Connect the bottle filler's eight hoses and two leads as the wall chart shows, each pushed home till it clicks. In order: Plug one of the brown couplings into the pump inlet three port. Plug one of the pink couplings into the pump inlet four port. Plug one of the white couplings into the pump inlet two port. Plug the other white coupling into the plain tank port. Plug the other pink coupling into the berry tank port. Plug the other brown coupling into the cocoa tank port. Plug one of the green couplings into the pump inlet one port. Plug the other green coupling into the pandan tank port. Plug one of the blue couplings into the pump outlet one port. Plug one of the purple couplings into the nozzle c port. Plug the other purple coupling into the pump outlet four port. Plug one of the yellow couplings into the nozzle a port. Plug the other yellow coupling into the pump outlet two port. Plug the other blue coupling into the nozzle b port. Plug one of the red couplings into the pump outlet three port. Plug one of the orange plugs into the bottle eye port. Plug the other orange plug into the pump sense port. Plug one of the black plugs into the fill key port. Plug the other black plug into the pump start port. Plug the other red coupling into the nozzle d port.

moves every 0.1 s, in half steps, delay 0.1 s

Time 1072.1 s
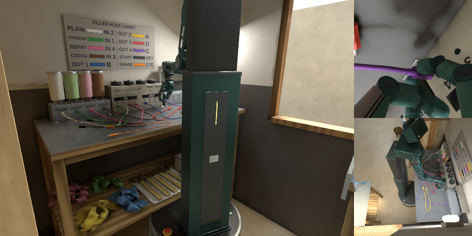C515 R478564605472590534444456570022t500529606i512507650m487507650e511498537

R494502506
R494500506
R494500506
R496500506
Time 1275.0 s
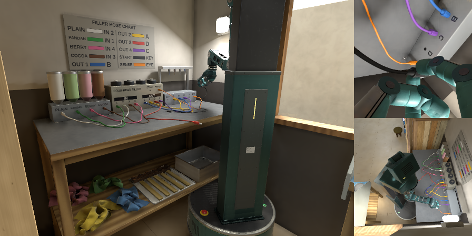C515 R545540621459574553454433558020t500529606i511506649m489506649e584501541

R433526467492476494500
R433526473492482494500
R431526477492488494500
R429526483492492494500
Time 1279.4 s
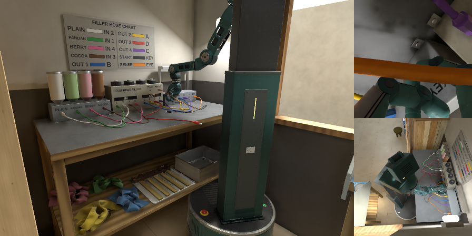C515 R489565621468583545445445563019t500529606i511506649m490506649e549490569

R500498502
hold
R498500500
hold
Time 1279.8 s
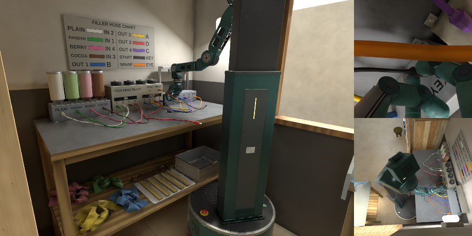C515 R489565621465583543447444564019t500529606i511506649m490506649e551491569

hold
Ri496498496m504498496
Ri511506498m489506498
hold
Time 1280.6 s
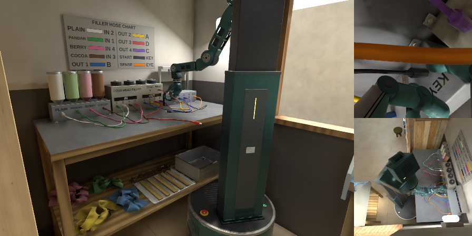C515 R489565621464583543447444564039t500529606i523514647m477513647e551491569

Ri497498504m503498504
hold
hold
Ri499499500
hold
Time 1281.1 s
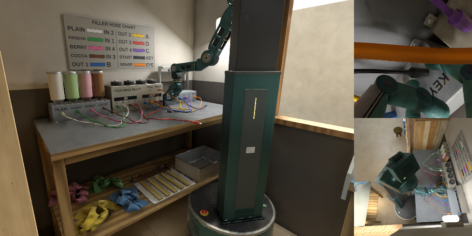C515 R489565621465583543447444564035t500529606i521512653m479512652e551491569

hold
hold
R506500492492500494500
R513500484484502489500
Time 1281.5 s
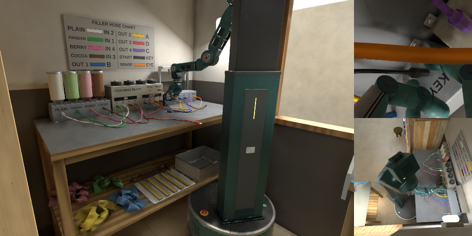C515 R489565621465583543446445564035t500529606i521512652m479512652e551491569

R513500484484502487500
R511502486486500489500
R508502490490500494500
hold
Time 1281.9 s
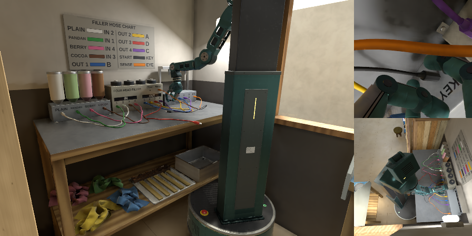C515 R492566617472590533443457570035t500529606i521512652m479512652e548489571

R500498500
hold
hold
hold
Ri485491497m515491497
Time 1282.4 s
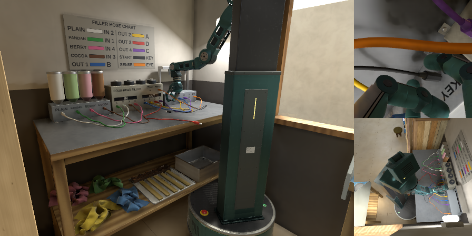C515 R492566617473591532443458570035t500529606i521512652m479512652e548489571

Ri481489493m519489493
Ri480489491m520489491
Ri485492491m515492491
Ri480488485m520488485
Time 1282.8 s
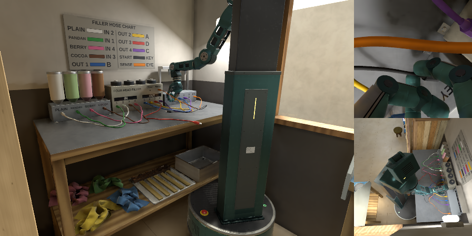C515 R492566617473591533443458570015t500529606i508505649m492505650e548489571

Ri480488484m521488484
Ri480489485
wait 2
R494500508496500506500
R487498518492500510500
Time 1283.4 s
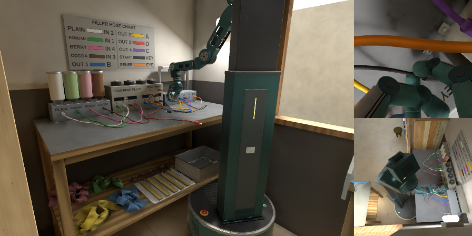C515 R492566617472591532443458571015t500529606i508504649m492504649e548489572

R483494525498500502500
R475492527508500494500
R471492529514500489500
R467492533514500491500
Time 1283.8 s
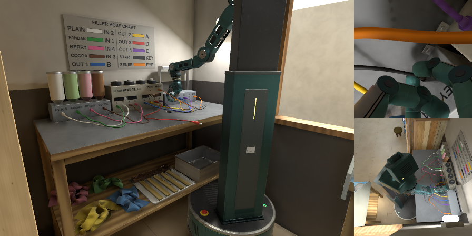C515 R491566619474591531442459571014t500529606i507504648m492504649e545486575

R471492531506500500500
R471488533498500512500
R471486535493500520500
R471486537495502518500
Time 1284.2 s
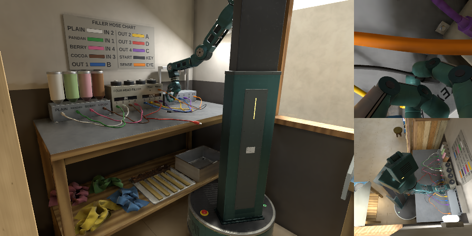C515 R490566619475592530441461571014t500529606i507504648m493504649e542483577

R469486537506502506500
R469484535516500495500
R469484535514500499500
R471484533506500506500
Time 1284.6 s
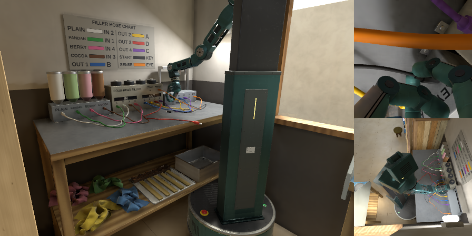C515 R490567620477592531441461571014t500529606i507504648m493504648e541483577

R479486523
R489488514
R496492506
R500494500
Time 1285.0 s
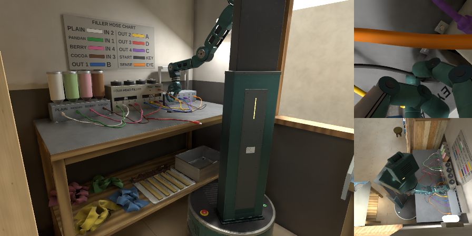C515 R491566619474591531442459571014t500529606i507504648m493504649e544485575

R500494500
hold
hold
hold
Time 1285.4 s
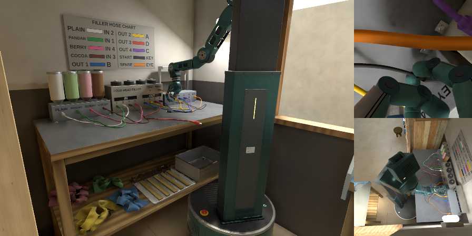C515 R491566619473591532442458570014t500529606i507504649m492504649e546487574

hold
Ri512507499m489506498
Ri511506499
Ri511507498m489507498
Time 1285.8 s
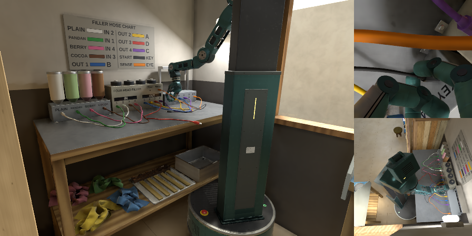C515 R491566619473591532442458570019t500529606i511506647m490506647e546487574

Ri514508501m486508501
Ri507504504m494504504
R502502498i502501505m498501505
Ri497498504m502499504
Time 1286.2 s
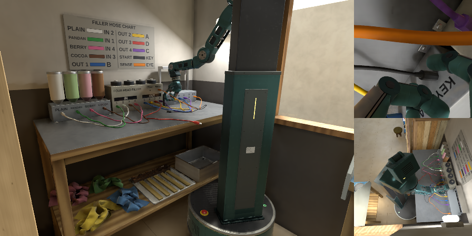C515 R491565619473591533443458570040t500529606i524514650m476514649e546487574

Rm503498502
hold
hold
hold
R506482490506500506500
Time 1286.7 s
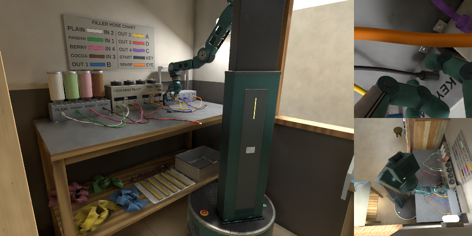C515 R491565619473591533443458570035t500529606i521512652m479512652e546487573

R515464479514500513500
R529452465516496513500
R538444453516492513500
R540444445514490513500
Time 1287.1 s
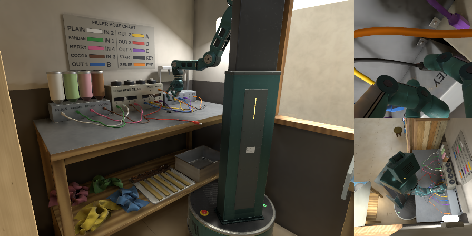C515 R494559615467586539445449566034t500529606i521512652m480512652e556494565

R540450439510486510500
R535464429508478508500
R527478421506472506500
R519492417504468504500
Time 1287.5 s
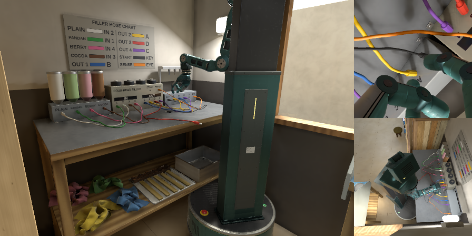C515 R502548602456580541443440555034t500529606i521512652m480512652e572500552

R513502416502466502500
R503514418500464498500
R491522424496464494500
R476530437494468490500
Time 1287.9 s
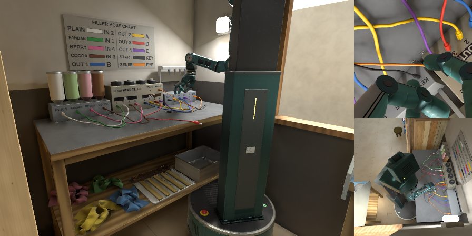C515 R504548584446579530431438538034t500529606i521512652m480512652e582501545

R464534451493472484500
R455540464493474480500
R453540474493478480500
R459534480495484482500
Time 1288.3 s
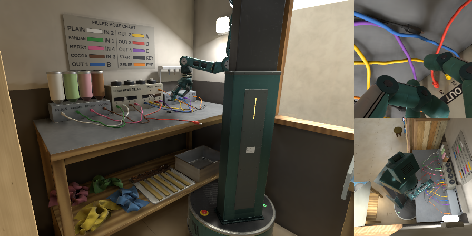C515 R497556572450585515418448524034t500529606i521512652m480512652e575500547

R469526485497488486500
R482514491498492492500
hold
hold
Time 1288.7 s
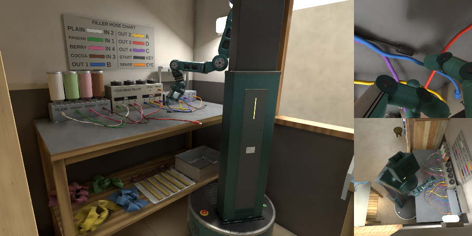C515 R491562568458591508411458517034t500529606i521512652m480512652e563498550

hold
R515514485500504500500
R525528471498508500500
R529536467498510500500
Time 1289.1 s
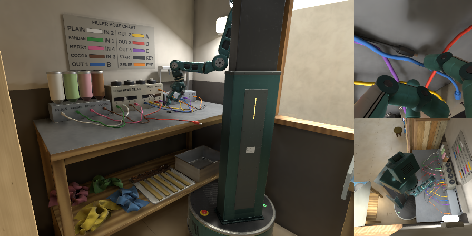C515 R492563567459591508411458518034t500529606i521512652m480512652e564499549

R525536473500508500500
R516534489
R506526504
R501516518
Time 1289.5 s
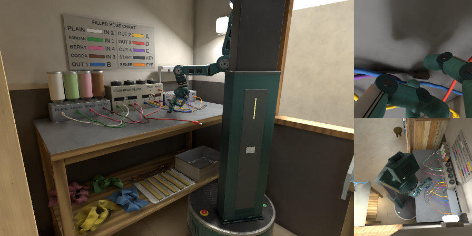C515 R497571562459591510412458523034t500529606i521512652m480512652e569500547

R501508526
R495504524
R485504517
R480504511
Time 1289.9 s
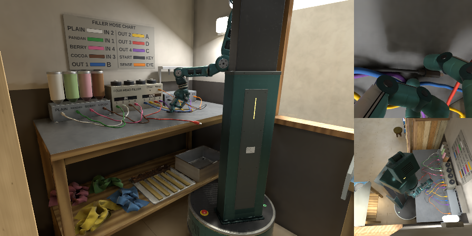C515 R497573566459591510412458523032t500529606i521512652m482510651e567499548

R478506507
R484504505
R492502502
hold
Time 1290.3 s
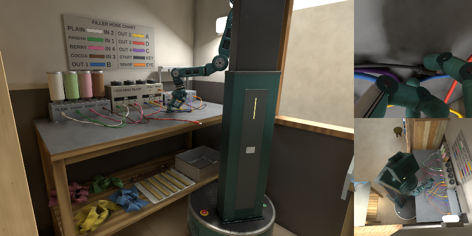C515 R493574568459591510412458523032t500529606i521512652m482510651e563499550

hold
hold
hold
hold
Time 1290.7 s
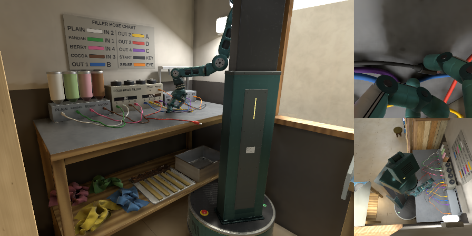C515 R493574568459591510412458523033t500529606i521512652m482510651e563498550

R494500498
R490500494
hold
Rm498501501
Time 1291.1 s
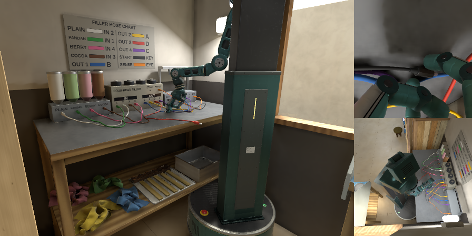C515 R492574567459591510412458523033t500529606i521512652m482511651e562498550

hold
hold
Ri492495500m510494501
Ri479488490m521488489
Ri478487488m522487487
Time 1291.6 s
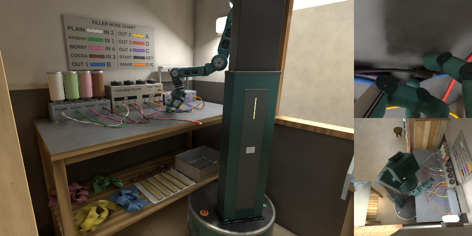C515 R492574567459591510412458523031t500529606i519511653m482510652e562498550

Ri478487484m522487483
Ri478487484m521488483
hold
hold
